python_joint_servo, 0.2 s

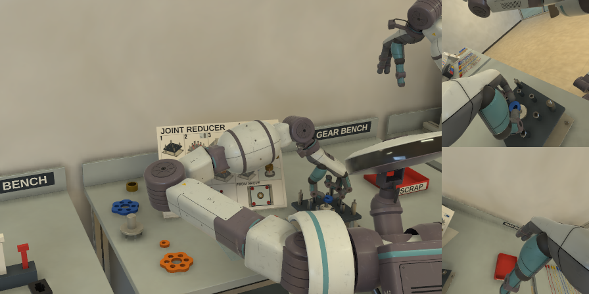R joints 149 41 -56 92 -102 113 -135, 720 -221 459, 0 0 -100, 100 0 0, 119, tips 21 -13 152, 30 130 154, 6 130 155. L joints 130 42 -78 116 113 -70 -23, 593 -7 95, -3 3 -100, 13 99 3, 12, tips 24 -35 133, 26 -79 135, 9 -56 78. Torso joints 246. Base. Camera -960 575 959, 91 -14 -39, -14 -99 2
right.servo_j([2.596, 0.720, -0.974, 1.611, -1.786, 1.977, -2.361])
right.gripper.move(0.119)
right.move_thumb(0.021, -0.013, 0.152)
right.move_index(0.030, 0.130, 0.154)
right.move_middle(0.006, 0.130, 0.155)
left.servo_j([2.269, 0.730, -1.355, 2.016, 1.969, -1.213, -0.409])
left.gripper.move(0.012)
left.move_thumb(0.024, -0.035, 0.133)
left.move_index(0.026, -0.079, 0.135)
left.move_middle(0.009, -0.056, 0.078)
torso.move(0.246)
base.move(0.000, 0.000, 0.000)

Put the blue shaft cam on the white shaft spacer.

right.servo_j([2.595, 0.720, -0.974, 1.610, -1.786, 1.976, -2.362])
left.servo_j([2.238, 0.706, -1.348, 1.958, 2.047, -1.264, -0.474])
left.gripper.move(0.000)
left.move_thumb(0.024, -0.041, 0.131)
left.move_index(0.027, -0.073, 0.133)
